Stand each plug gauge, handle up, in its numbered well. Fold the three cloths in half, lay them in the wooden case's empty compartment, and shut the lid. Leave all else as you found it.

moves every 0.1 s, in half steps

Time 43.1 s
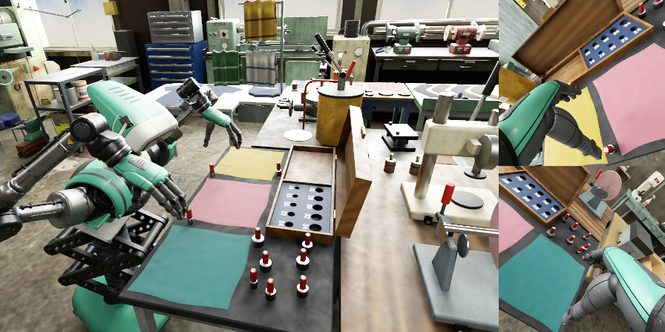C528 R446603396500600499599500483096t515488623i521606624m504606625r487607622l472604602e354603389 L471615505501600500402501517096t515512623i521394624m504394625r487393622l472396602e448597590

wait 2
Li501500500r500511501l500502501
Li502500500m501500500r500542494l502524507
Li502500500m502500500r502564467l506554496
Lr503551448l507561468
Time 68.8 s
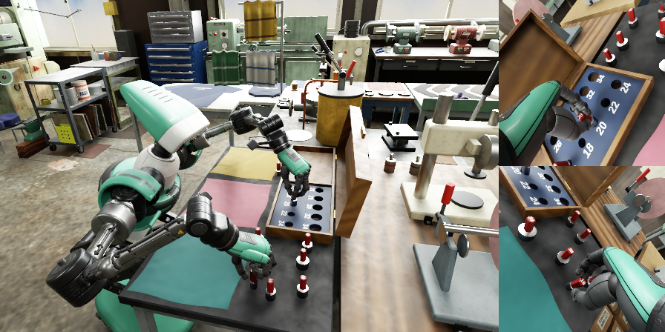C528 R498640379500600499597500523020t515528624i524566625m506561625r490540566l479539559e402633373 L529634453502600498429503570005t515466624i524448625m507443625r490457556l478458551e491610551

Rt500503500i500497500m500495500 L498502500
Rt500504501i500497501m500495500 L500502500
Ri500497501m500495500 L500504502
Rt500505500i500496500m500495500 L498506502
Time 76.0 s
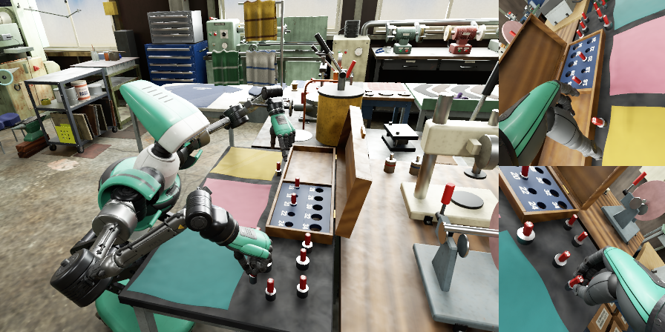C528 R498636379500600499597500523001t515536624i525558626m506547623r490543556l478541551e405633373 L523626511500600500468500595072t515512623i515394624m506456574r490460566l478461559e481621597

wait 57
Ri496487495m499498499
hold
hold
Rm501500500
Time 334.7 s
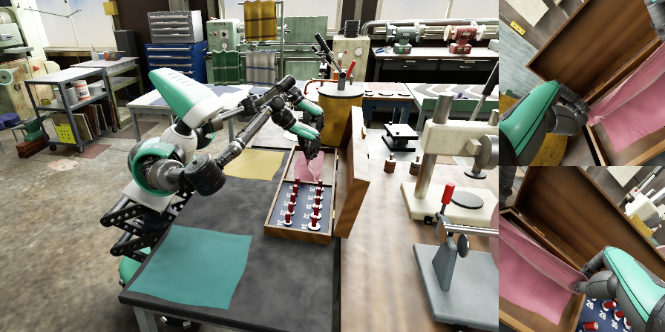C528 R550625498512599497598488485000t514540626i524549625m507553627r490543556l478542551e465611446 L561622546511599497408511539000t514454622i524447626m505448625r490457556l478458551e501618625

R529470493496500487500 L533466492496500487500
R531476491496500487500e501490506 L533474491496500488500e500484488
R531484489498500486500 L533482491498500486500e500488490
R531494491497500484500 L535494490497500484500
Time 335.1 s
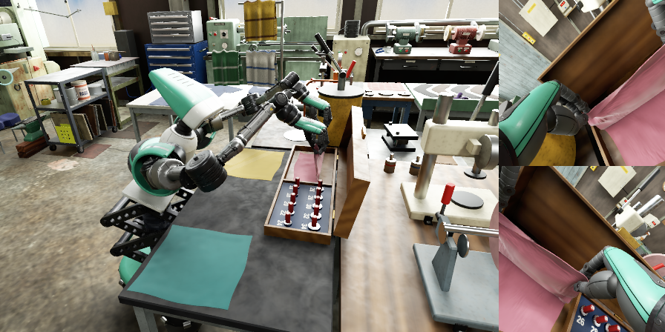C528 R557618496522597494596477486000t514540626i524549625m507553627r490543556l478542551e466609447 L570616544521598494410522538000t514454622i524447626m505448625r490457556l478458551e501615622

R535506490495500483500 L537504490495500483500
R537516490495500483500 L537516490495500483500
R535518490495500483500 L533520491495500483500
R529518493495500485500 L527518491495500483500
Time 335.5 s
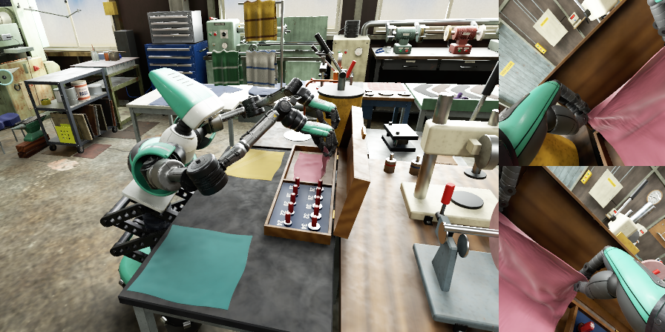C528 R565621493534594490593465487000t514540626i524549625m507553627r490543556l478542551e467612447 L578618542533594491414534537000t514454622i524447626m505449625r490457556l478458551e502619621

R523516494495500485500 L523516494495500485500
R517516495498500486500 L519516495496500487500
R515518495498498488500 L513518496496500488500
R512516496498500490500 L510516496496500490500
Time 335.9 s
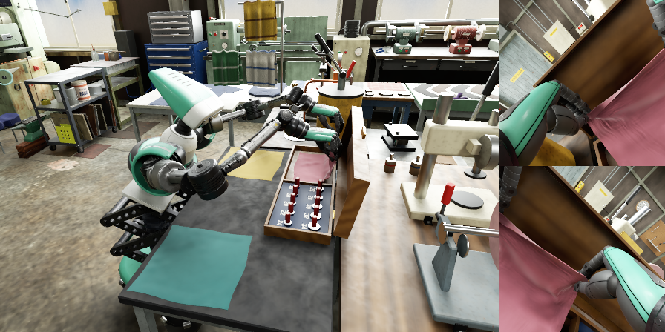C528 R570625492543590488589456488000t514540626i524549625m507553627r490543556l478542551e467616445 L583621540542590488418543536000t514454622i524447626m505449625r490457556l478458551e502623623

R508512497499500492500 L508512497499500492500
R506508499499500494500 L506508497499500494500
R504506499 L504506499499500496500
hold
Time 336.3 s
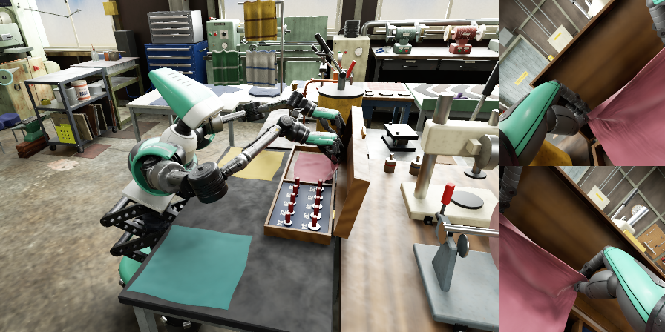C528 R572627492547588487587452488000t514540626i524549625m507553627r490543556l478542551e467617445 L584624540546588487419547536000t514454622i524447626m505449625r490457556l478458551e502625624

R500500500
hold
hold
R496498501 L496498501500500502500
R494500501501500504500 L492498501501500504500
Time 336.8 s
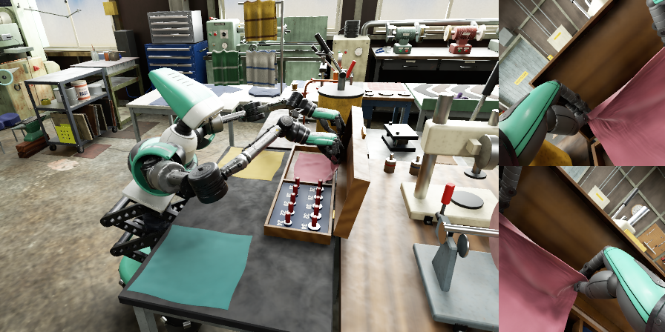C528 R572627492546588487587452488000t514540626i524549625m507553627r490543556l478542551e467618445 L584624540545588487419547536000t514454622i524447626m505449625r490457556l478458551e502625624

R490500502501500508500 L488498504501500506500
R486498502502500510500 L485498505502500510500
R483500505502500512500e498488502 L481500507504500513500
R479502506505500515500e496486503 L477500506505500515500e498486500
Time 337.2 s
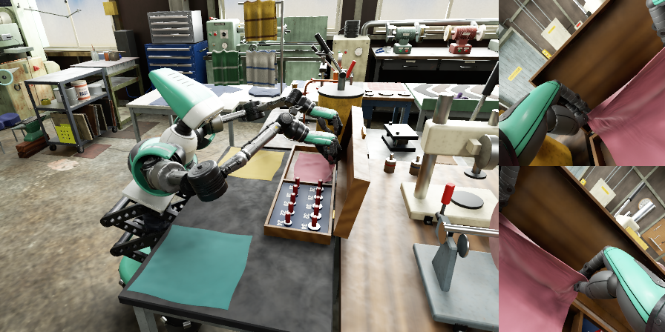C528 R569628492539591489591460487000t514540626i524549625m507553627r490543556l478542551e467616445 L580624541538592489416540537000t514454622i524447626m505449625r490457556l478458551e502624624

R473502509505500517500 L473502509505500515500
R469500509505500517500 L469500509505500517500
R467504509505500517500 L465504510505500519500
R469508509505500519500 L465508510505500519500
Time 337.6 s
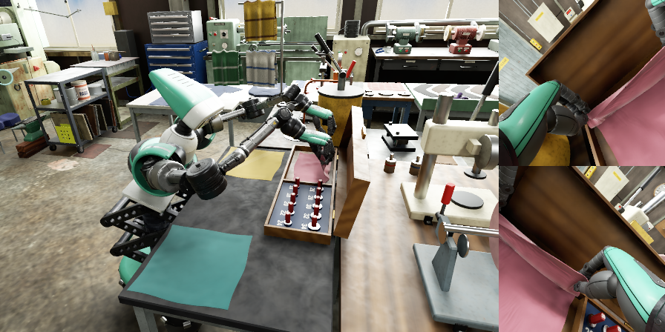C528 R563628494528596492595471486000t514540626i524549625m507553627r490543556l478542551e466615445 L574625543528596492412529538000t514454622i524447626m505449625r490457556l478458551e502621624

R471510509505500519500 L469510509505500519500
R471510509503500520500 L471510509505500517500
R473512509503500516500 L471514509505500515500
R475514508504500513500 L471520509504500513500
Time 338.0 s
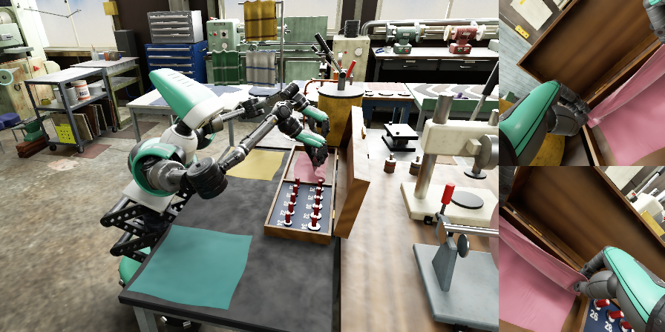C528 R555631496515599495598485486000t514540626i524549625m507553627r490543556l478542551e466614445 L567628545514599496409515538000t514454622i524447626m505448625r490457556l478458551e501621625

R477518508504500512500 L473524509504500512500
R479520506504500512500 L475526508502500512500
R479520506502500512500 L477526508502500512500
R481520507502500510500 L477526506504500512500e496502511
